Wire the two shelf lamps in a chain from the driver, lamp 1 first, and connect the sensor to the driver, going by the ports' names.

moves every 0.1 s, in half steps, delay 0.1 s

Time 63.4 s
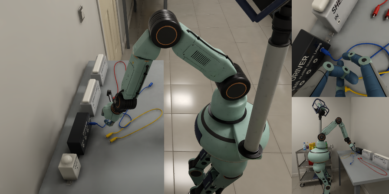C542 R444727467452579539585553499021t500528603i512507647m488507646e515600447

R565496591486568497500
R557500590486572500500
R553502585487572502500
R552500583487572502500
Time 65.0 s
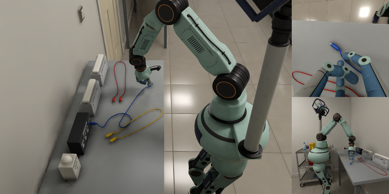C542 R494733539518593532456537418021t500528603i512507647m488507646e523603489

R505520507
hold
hold
R500500500
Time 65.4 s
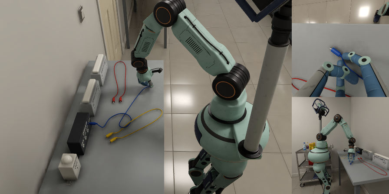C542 R496737541519593532454537419021t500528602i512507647m488507646e521606492

hold
R501506509500498500500
R503512515
R504516512500498500500
R502516506
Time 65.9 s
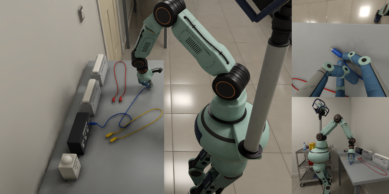C542 R496739543518593533455537419021t500528603i512507647m488507646e521608494

R502514503
R501510502
R500506500
R500506500
